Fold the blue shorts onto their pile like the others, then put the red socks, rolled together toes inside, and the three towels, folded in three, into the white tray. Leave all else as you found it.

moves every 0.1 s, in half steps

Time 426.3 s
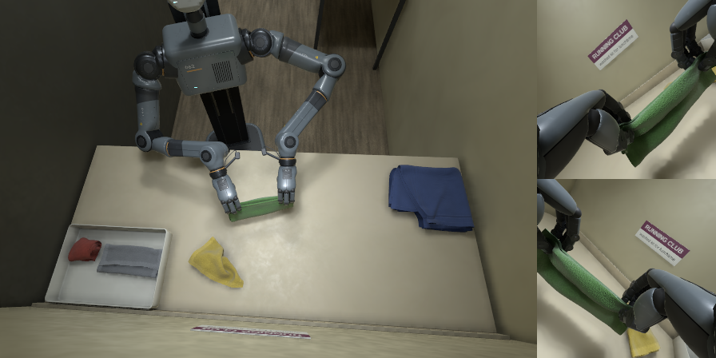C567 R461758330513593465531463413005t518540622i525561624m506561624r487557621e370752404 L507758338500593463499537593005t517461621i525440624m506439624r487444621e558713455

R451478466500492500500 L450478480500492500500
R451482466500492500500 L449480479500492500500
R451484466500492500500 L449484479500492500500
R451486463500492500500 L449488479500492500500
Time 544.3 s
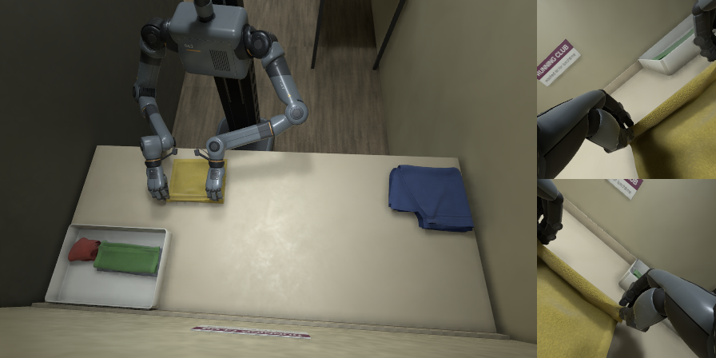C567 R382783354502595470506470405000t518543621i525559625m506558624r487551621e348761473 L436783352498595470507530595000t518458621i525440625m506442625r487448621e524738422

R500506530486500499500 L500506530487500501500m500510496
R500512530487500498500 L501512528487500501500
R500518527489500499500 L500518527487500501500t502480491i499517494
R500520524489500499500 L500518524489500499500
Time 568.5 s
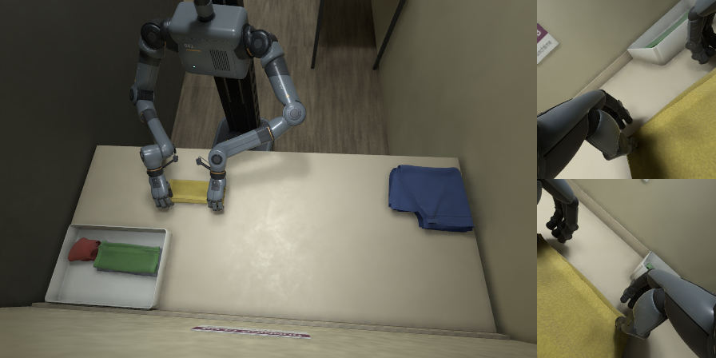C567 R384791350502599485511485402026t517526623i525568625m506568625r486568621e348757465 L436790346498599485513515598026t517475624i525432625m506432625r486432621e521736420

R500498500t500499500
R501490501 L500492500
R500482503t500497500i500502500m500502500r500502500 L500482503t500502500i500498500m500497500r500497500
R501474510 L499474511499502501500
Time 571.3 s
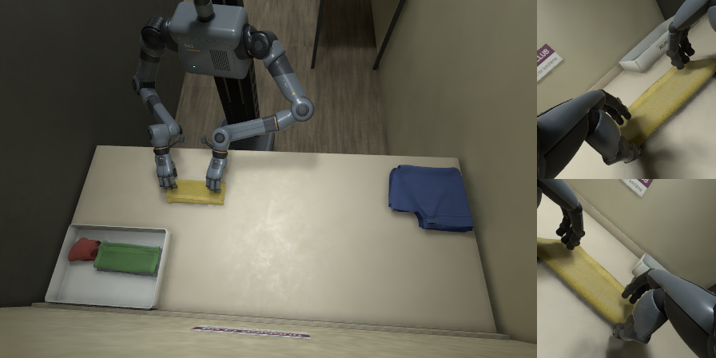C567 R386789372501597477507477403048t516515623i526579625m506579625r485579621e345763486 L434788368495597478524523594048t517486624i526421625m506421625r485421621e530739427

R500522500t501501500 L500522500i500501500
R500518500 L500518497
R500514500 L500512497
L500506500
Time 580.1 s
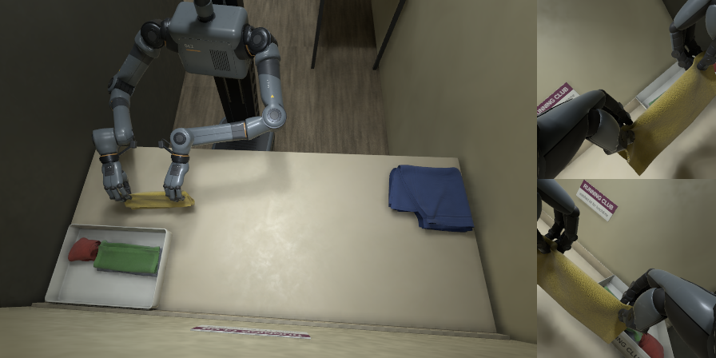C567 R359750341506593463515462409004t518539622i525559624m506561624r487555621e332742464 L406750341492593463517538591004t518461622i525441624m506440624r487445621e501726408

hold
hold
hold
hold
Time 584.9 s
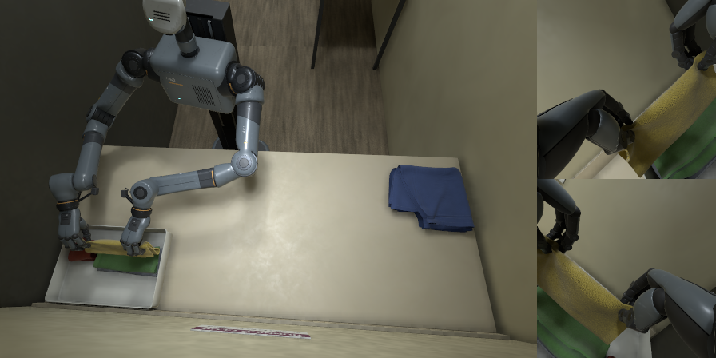C567 R329751296503592462508461408004t518539622i525559624m506561624r487555621e320739424 L376751292489592463525539589004t518461622i525441624m506440624r487445621e475725360

R486502472 L486502470496500501500
R486504472497500500500 L486504472
R487504471497500500500 L486504472
R487506471497500500500 L487504471497500500500e477490499
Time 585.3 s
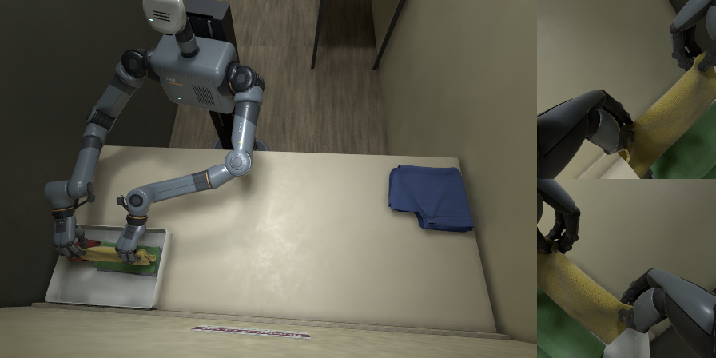C567 R326751290503592460507460409004t518539622i525559624m506561624r487555621e323737419 L372751285489591461525540588004t518461622i525441624m506440624r487445621e469724360

R487506471497500500500 L489506470496500501500e477490499
R487508471497502500500 L487508471
R489508473496502501500 L489510473
R490510471 L490512471496500501500
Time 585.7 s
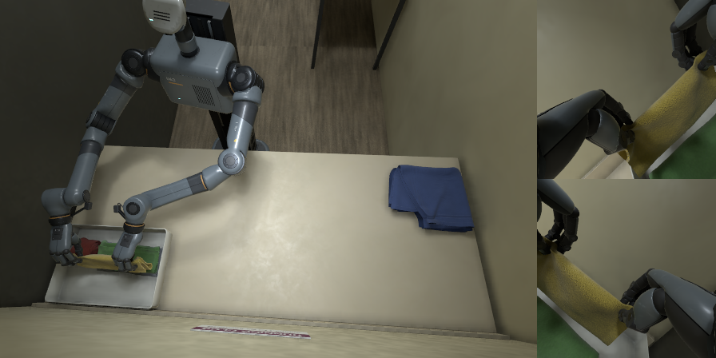C567 R323753284503591458507458409004t518539622i525559624m506561624r487555621e325735414 L370753279489591460525542587004t518461622i525441624m506440624r487445621e464723360

R493514471497500500500 L493512471
R494514473496500498500 L494514473496500501500
R497520476494500500500 L499518474496500501500
R498524480494500500500 L498524480496500501500
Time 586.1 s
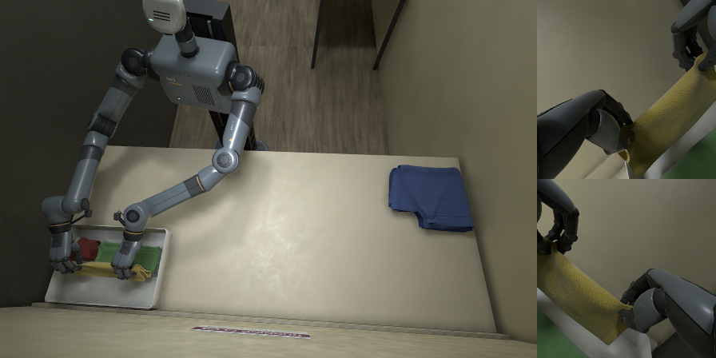C567 R322758277504590456507455411004t518539622i525559624m506561624r487555621e329733409 L369757272488589457524545586004t518461622i525441624m506440624r487445621e459723362

R498528486 L499530487496500501500
R499530493497502500500 L500532494
R500530503501502501500 L501528504503500500500
R501528513506500500500 L501526513506500500500
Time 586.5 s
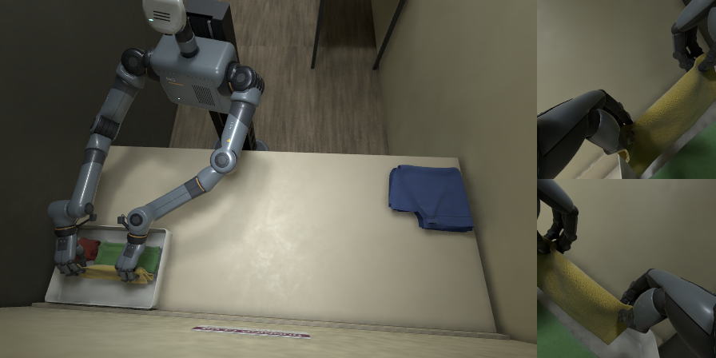C567 R322764276503590456506456411004t518539622i525559624m506561624r487555621e332734407 L368764272488590457524545586004t518461622i525441624m506440624r487445621e456726363

R501518516506500500500 L501518516504500499500
R501510516 L502512514504500499500
R502504509503500500500
hold
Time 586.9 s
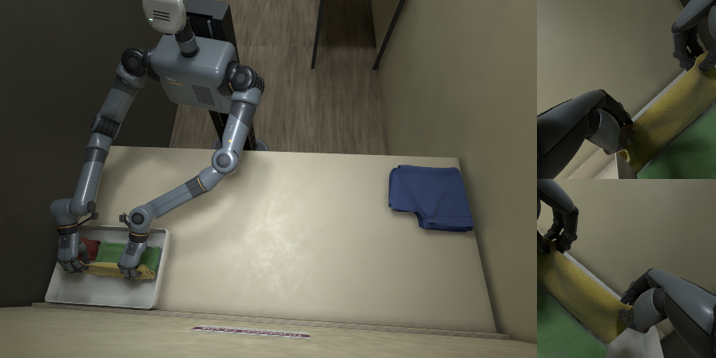C567 R322766279503591458506458409004t518539622i525559624m506561624r487555621e331736409 L369766274488591459524542587004t518461622i525441624m506440624r487445621e457727364

hold
hold
hold
hold
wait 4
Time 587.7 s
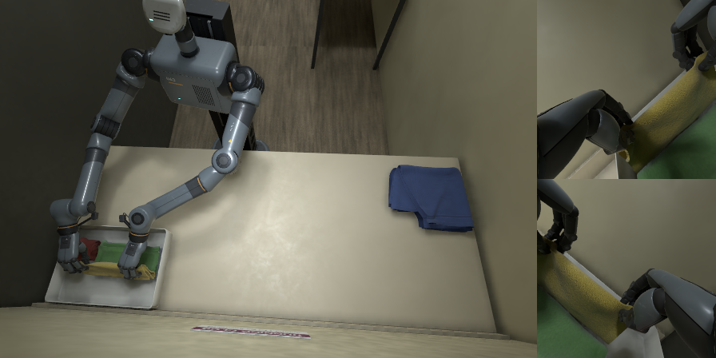C567 R322766279503591458506458409004t518539622i525559624m506561624r487555621e331735409 L369766274488591459525542587004t518461622i525441624m506440624r487445621e457727364

L500500503
R500496506 L500498506501500499500
R501494510501500501500 L501494510
R501494516503498500500 L502492517503500497500e513494494
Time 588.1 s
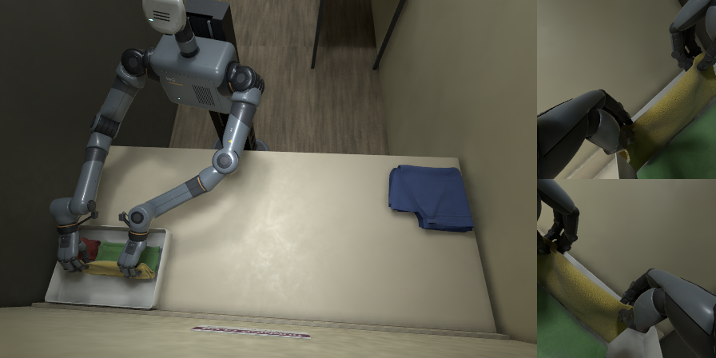C567 R322766280503591459507459409004t518539622i525559624m506561624r487555621e330736410 L369766276489591460525541588004t518461622i525441624m506440624r487445621e458727363

R502496523506498500500 L503494521506500497500e516494494
R502500523507500502500 L503500521507500499500e513498496
R502506520508500500500 L502506520509500498500
R502512517508500500500 L502512517509500498500
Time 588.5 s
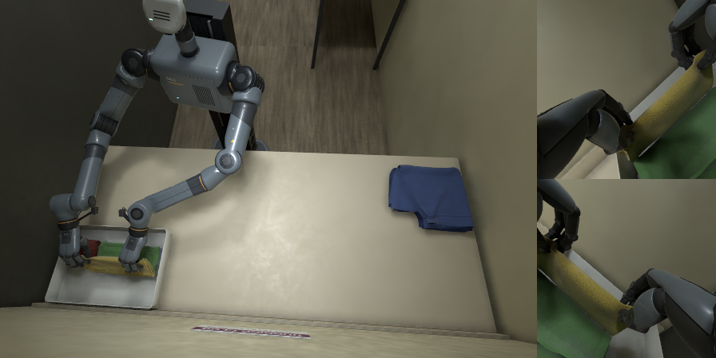C567 R322766285503593464507464407004t518539622i525559624m506561624r487555621e328737413 L369766280491593465526536590004t518461622i525441624m506440624r487445621e461726363

R502516517508500500500 L501516516509500498500
R502518517508500500500 L503518516509500498500
R501516516508500500500 L502516517509500498500
R503516516511498501500 L502516517510500496500
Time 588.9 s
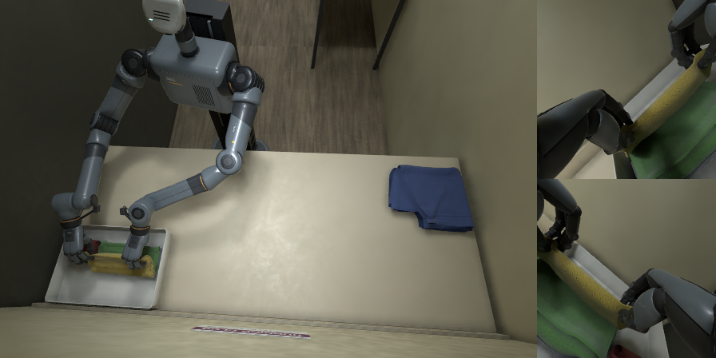C567 R323770289502595470507470405004t518539622i525559624m506560624r487555621e327738415 L370770284492596472526529592004t518461622i525441624m506440624r487445621e461728363

R503516516511498501500m500496499 L501516516510500496500
R501516516510500502500r500499500 L501516516509500498500
R501518516510500502500 L501516516509500498500
R501518516510500502500m500496499 L502516514511500498500
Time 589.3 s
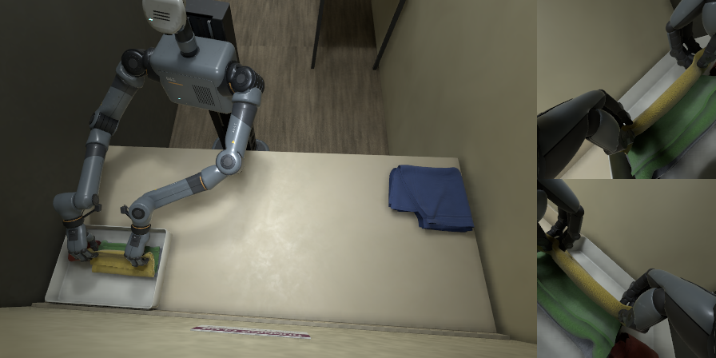C567 R323774292502597478508478403004t518539622i525559624m506560624r487555621e326738416 L370774288494597478527522594004t518462622i525441624m506440624r487445621e461728363

R502516514508500500500t501511497 L502518514510500496500
R502518514510500499500t501511496 L501518513509500498500
R501518513511500501500i499492498 L501518513509500498500
R501518510510500502500m500495499r500499500 L502520511509500498500
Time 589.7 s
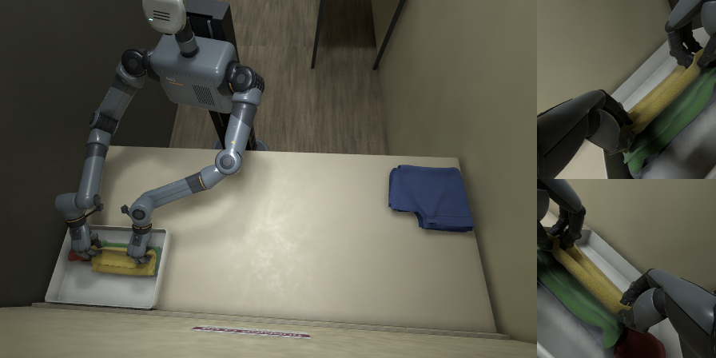C567 R323778295501599485508485401004t518538622i525558624m506559624r487554621e326738416 L370778291496599485527515595004t518462622i525441624m506440624r487445621e460729364

R502518509508500500500m500495498 L502520511509500498500
R502516509506500500500t501512496i499492497 L502516509507500499500
R501512507504500502500i499492497 L500510506504500499500
hold
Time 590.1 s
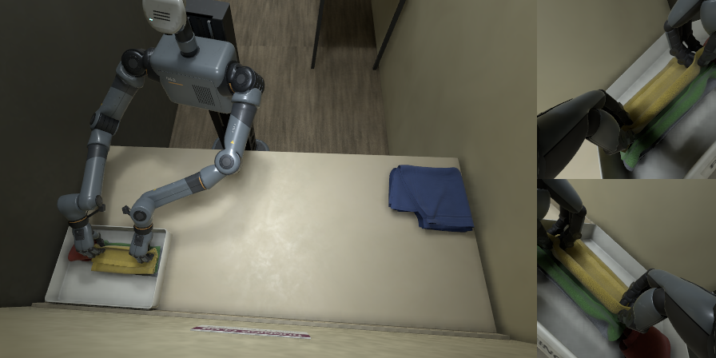C567 R324782297501599489508489401004t518538623i524558624m506558624r487554621e327739416 L371782293498599490527511596004t518462622i525441624m506440624r487445621e459730365

hold
R500500500
hold
L500500500
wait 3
R500500503496500498500 L501500501496500501500
R500500503490500498500 L503500503490500504500
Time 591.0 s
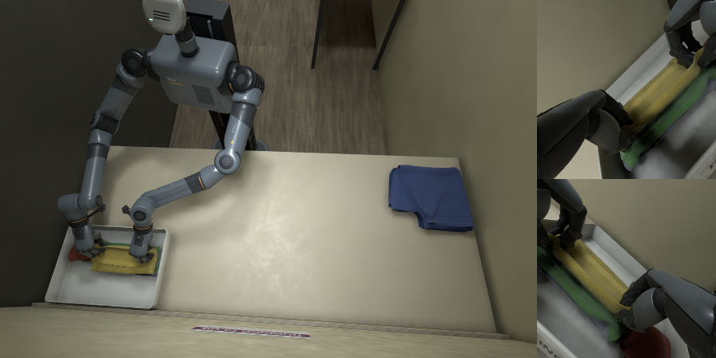C567 R324782297501599488508488401004t518538623i524558624m506559624r487554621e326739416 L371782292497599488527512595004t518462622i525441624m506440624r487445621e459730365

R500498506485500498500 L503500506486500505500
R500498508479500497500 L504500507481500506500e526512499
R500498508477500499500 L502500509478500506500
R500500508477500499500 L501500507478500506500
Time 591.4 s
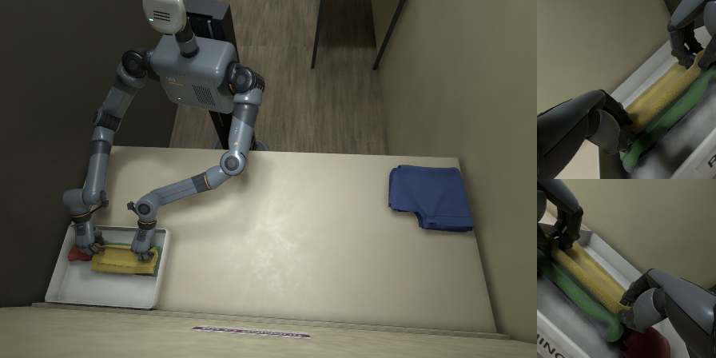C567 R324781298502597474508474404004t518538623i524558624m506559624r487554621e325744423 L371781293493597475526526593004t518461622i525441624m506440624r487445621e464733365

R500500508476500497500 L502500509478500506500
R501500507479500497500 L502500509478500506500
R501500507482502498500t501512496 L503500506483500505500
R501500504487502498500 L503500503487500504500
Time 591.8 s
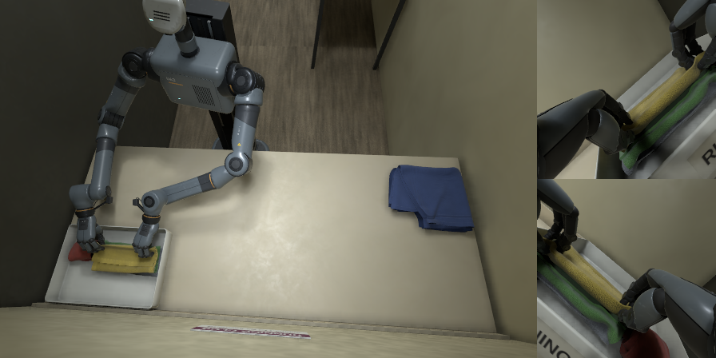C567 R324781299503591459507459409004t518539622i525559625m506559624r487554621e325749430 L371781294489591461525541588004t518461622i525441624m506440624r487445621e468737366

R501500501493500498500i499491497
L500502500499500501500
Rr500499500 L500500500
hold
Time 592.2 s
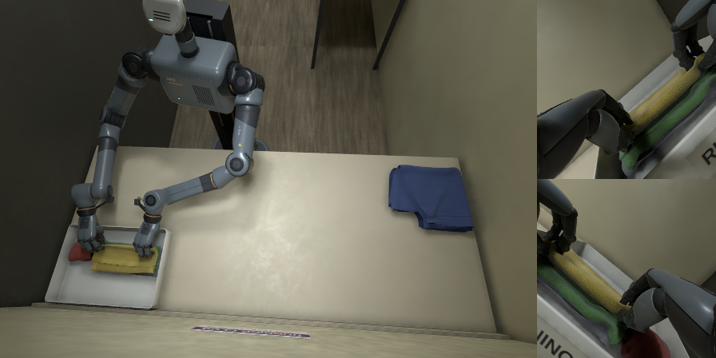C567 R324781299504590456506456410004t518539622i525559625m506559625r487553621e326750431 L371781294488590458524544587004t518461622i525441624m506440624r487445621e468738366

hold
R500500503501500501500m500495498
R500500503504500502500t500510496i499491497 L501498501503500500500
R501500504506500500500t500506498i499494498m500497499r500502500 L501498504506500497500t500494498i500505498m500503499r500499500
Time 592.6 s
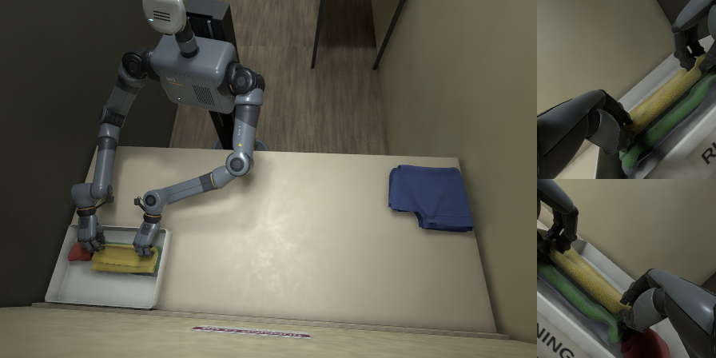C567 R324781300503591458507458409004t518539622i525559625m506559625r487553621e325750431 L371781295488591459524542587004t518461622i525441624m506440624r487445621e468738366

R500498506507500502500t499499500i500499499m500500499r499506500 L503498506506500497500t499502501i500499500m500499500r499494500
R500498506507500502500t499491501i500505500m500505500r499511500 L501498507507500499500t499509502i500495501m500496500r499491500
R500496506508500500500t499494501i500502500m500502500r499507500 L503498506509500498500m500497500
R501498507508500500500t499490501i501507500m500506500r499508500 L501498504509502498500t499511501i501494500m500494500r499493500
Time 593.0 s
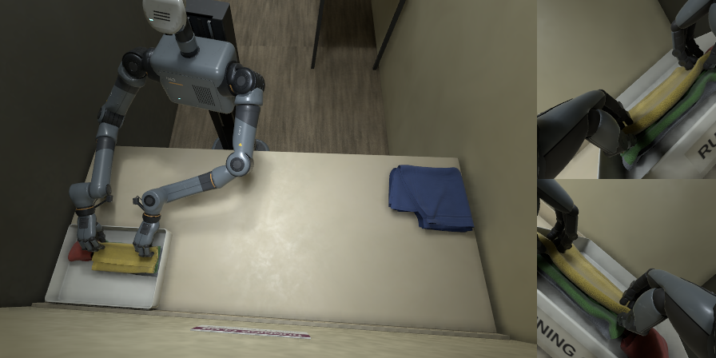C567 R324781301503593463507463407014t517532624i525562625m506563625r486562621e324749430 L372781296490593465525537589016t517469624i525436625m506436625r486437621e468737366

R501498504508500500500t500496500i500503500m500502500r500503500 L500498506509500498500t500504500i500498500m500498500r500498500
R501498504510500502500t500494500i501505500m500505500r499506500 L501496507509500498500t500505500i500496500m500496500r500496500
R500496506510500502500t500499500i500501500m500501500r500502500 L500496506509500498500t500501500i500498500m500498500
R500496506508498500500t500496500i500504500m500504500r500505500 L501496504509500498500t500504500i500496500m500496500r500495500
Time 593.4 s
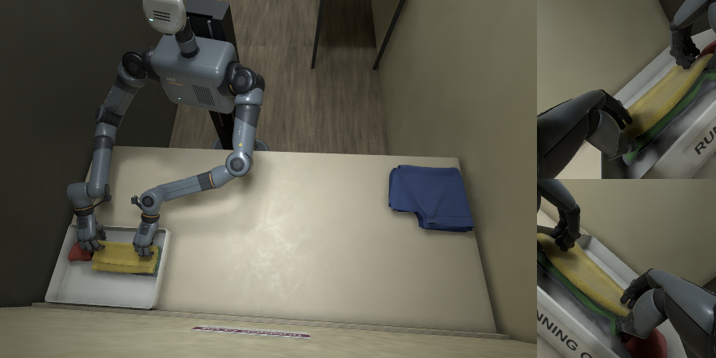C567 R324780302502595470507470405024t516526624i525567625m506567625r486567621e323747429 L372780297491595471526530592025t517474624i525432625m506432625r486432621e468736365

R501496504508498500500t500498500i500502500m500502500r500502500 L501496504507500499500t500502500i500498500m500498500r500498500
R500498503506500500500t500496500i500504500m500504500r500503500 L501498504506500497500t500503500i500497500m500497500r500497500e500490494
R500498503506500500500e493490498 L500498503
R500498503503500500500 L500498500501500499500m500499500
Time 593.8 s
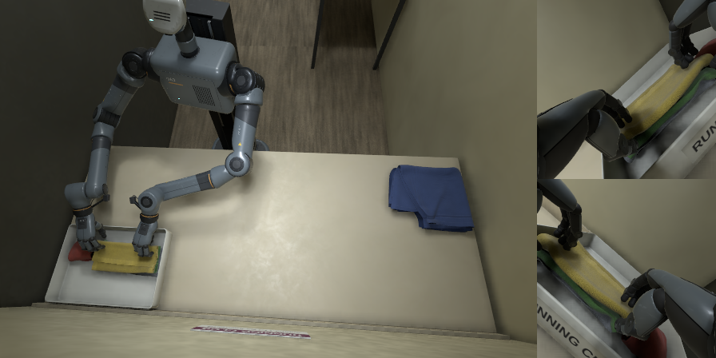C567 R324780303502597474508474404032t516523624i526571625m506571625r485571621e322745428 L372780298493596474527527593031t517477624i526429625m506429625r485429621e468734364

R500498500
hold
hold
R500490500503502500500t500498500i500501500m500501500r500502500 L501490501503500500500t500502500i500499500m500498500r500498500
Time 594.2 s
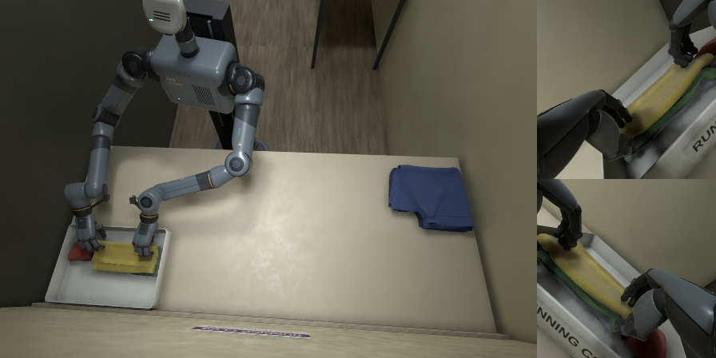C567 R324780303502597475507474404032t516522624i526571625m506571625r485571621e322745428 L372780298493597475527526593032t517477624i526429625m506429625r485429621e468734364

R500478500i500502500m500502500 L500478503t500503500i500498500
R501466501506504500500t500495500i500505500m500505500r500505500 L501466501504502499500t500505500i500495500m500495500r500495500
R503458506508504500500t500498500i500502500m500502500r500502500 L501458501509502498500t500502500i500498500m500498500r500498500
R504454510506504500500t500494500i501505500m500505500r499506500 L507454507t500506500i501495500m500495500r500495500
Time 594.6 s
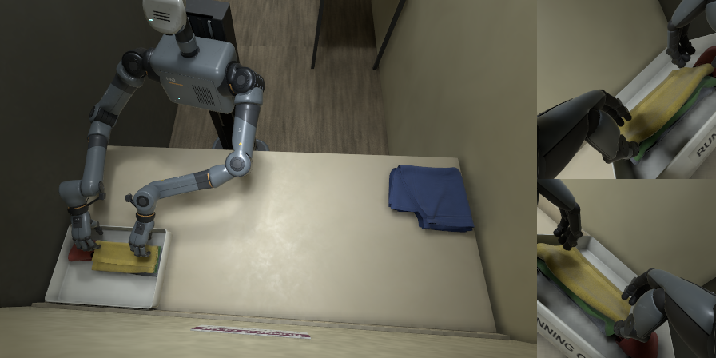C567 R324773304501598478505478403039t516519624i526575625m506575625r485575621e321742427 L372773299493598479528522593039t517481624i526425625m506425625r485425621e469732363

R506460516503504500500t500498500i500502500m500502500r500502500 L513458515504500499500t500502500i500498500m500498500r500498500
R510466523504502502500t501494500i501506500m500506500r499506500 L519464521504500499500t500506500i501494500m500494500r499494500
R514468528t501498500i500502500m500502500r500501500 L521468524t500502500i500498500m500498500r500498500
R515472529504502499500t500494500i501506500m500506500r499506500 L527472527503500497500t500506500i501495500m500495500r500495500e530490494
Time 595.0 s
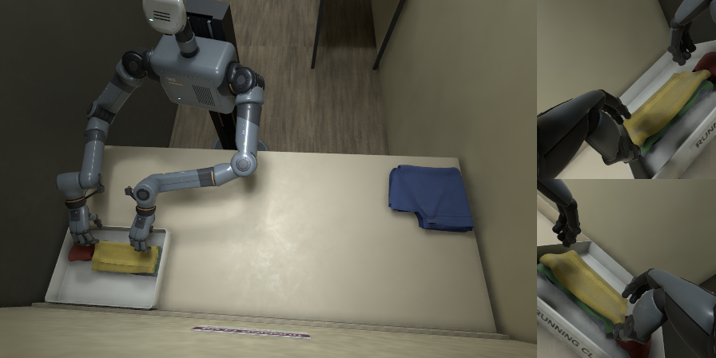C567 R326765309500598481503481402049t517514624i527579625m506580625r484580621e319741429 L377765303494598481528519594049t516486624i527420625m506420625r484420621e473730362

R515476532t500498500i500502500m500501500r500502500 L528476528t500502500i500498500m500499500r500499500e533490495
R515478532503502500500t500494500i501506500m500506500r499506500 L528478528503500500500t500506500i501494500m500494500r499494500
R515480532503502500500t500498500i500502500m500502500r500502500 L530480530504500499500t500502500i500498500m500498500r500498500
R517482533503500500500t500494500i500505500m500506500r500505500 L530480530t500506500i500495500m500494500r499494500
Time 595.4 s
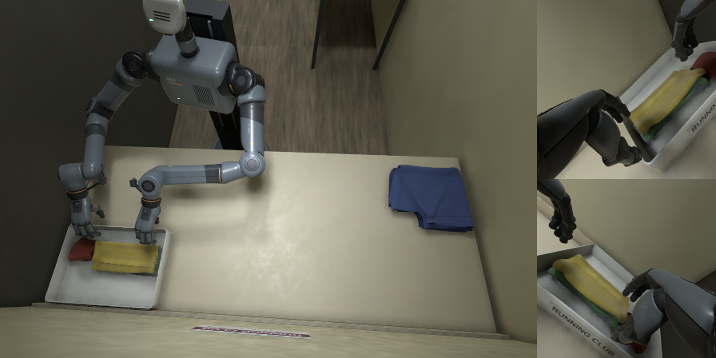C567 R330760315500598483501483402058t517510624i527584625m506584625r484585621e316741434 L382760309495598483528517594058t516490624i527416625m506416625r484416621e481729361

R517484536503500500500t500498500i500502500m500502500r500502500 L528484531504500499500t500502500i500498500m500498500r500498500
R517482536503502500500t500495500i500505500m500505500r500505500 L528484531t500505500i500495500m500495500r500495500
R518484535504502499500t500497500i500502500m500502500r500503500 L529484533t500503500i500498500m500498500r500498500
R518486535t500495500i500504500m500505500r500505500 L529486533501502499500t501505500i500495500m500495500r500495500
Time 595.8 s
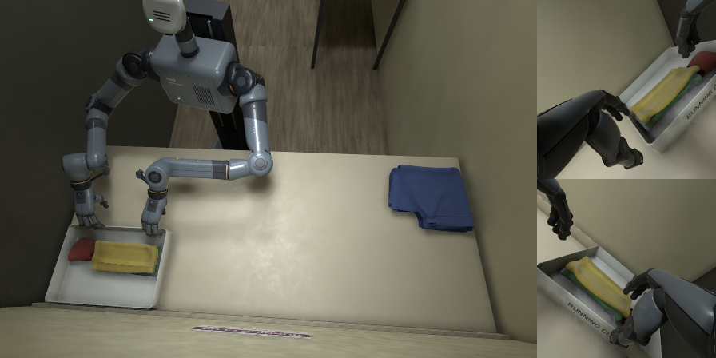C567 R333757323500599484500484401067t517505624i527589625m506589625r484589621e315741438 L389757316495599485528516595067t516495624i527412625m506411625r484411621e488729362

R515486535503500500500t500497500m500503500r500503500 L531486531504502499500i500497500m500497500r500497500
R517486536503502500500t500496500i500504500m500504500r500504500 L531486531504500499500t500504500i500496500m500496500r500496500
R517490536t500497500i500503500m500503500 L529490533t500503500m500497500e528494504
R517490536503500500500t500496500i500504500m500504500r500504499 L529490533501500499500t500504500i500496500m500496500r500496500
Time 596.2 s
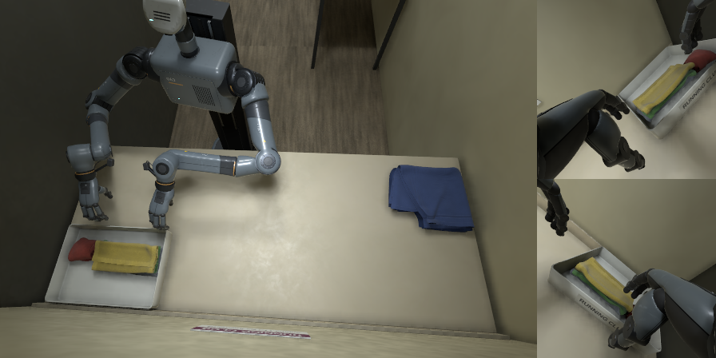C567 R337754332500599486499486401077t517500624i528593625m506594625r483594621e313741443 L396754324495599487529514595077t517500624i528407625m506407625r483407621e494729363

R515490538504500502500t500497500i500503500 L531490534503500497500
R518492538503502500500t500497500i500504500m500503500r500503500 L531492534504500499500t500503500i500496500m500497500r500496500
R518494538503502500500t500497500i500503500m500503500r500503500 L531494534t500503500i500497500m500497500r500497500
R518496538t500497500i500503500m500503500r500503500 L531496534t500503500i500497500m500497500r500497500
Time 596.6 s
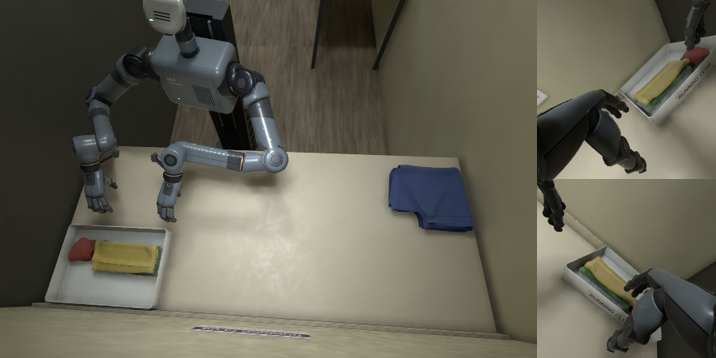C567 R341752340499599488498488401085t516496624i528598625m506597625r483598621e312742448 L403752331496599489529512595085t517504624i528402625m506403625r483402621e501730365

R517496536503500500500t500497500i500502500m500503500r500503500 L529496533501500499500t500503500i500498500m500497500r500497500
R513498529 L524498527503500497500
R510498520 L516498518
R504500510501500499500 L508500509
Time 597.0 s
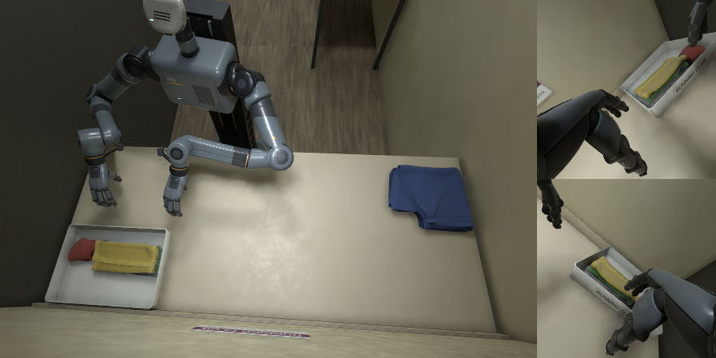C567 R344752346500599489498489401090t516493624i528599625m506600625r483600621e312742452 L408752336497599490529511595090t517507624i528401625m506401625r483400621e506730367

R500500503
hold
hold
hold
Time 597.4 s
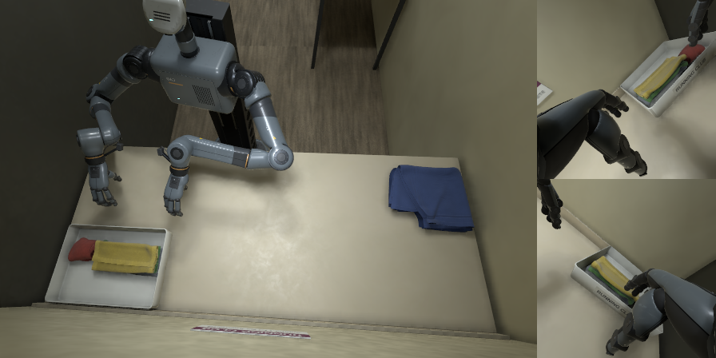C567 R344752346500599489498489401090t516493624i528599625m506600625r483600621e312742452 L408752336497599490529511595090t517507624i528401625m506400625r483400621e506730367

hold
hold
hold
hold
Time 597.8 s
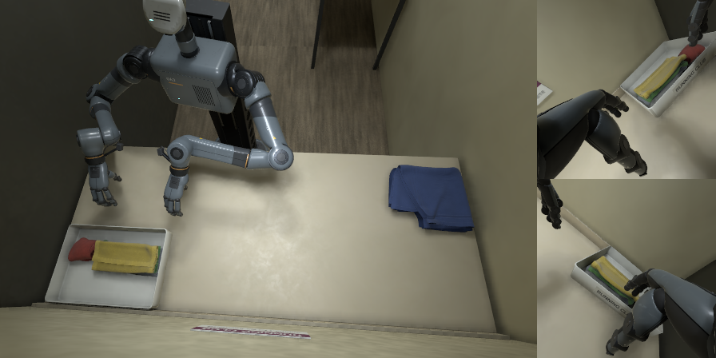C567 R344752346500599489498489401090t516493624i528599625m506600625r483600621e312742452 L408752336497599490529511595090t517507624i528401625m506400625r483400621e506730367

done
